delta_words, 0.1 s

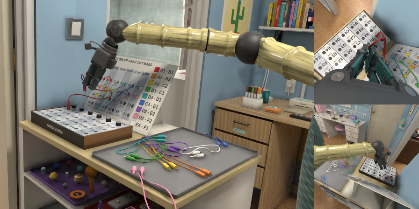R -243 222 1223, -43 90 9, 24 1 97, 5. Base. Camera 1217, 2 23 97, 100 -8 0

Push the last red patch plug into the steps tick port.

R left 30 down 12 away 15 tipaway 2 tipleft 5 close 5 B500500500
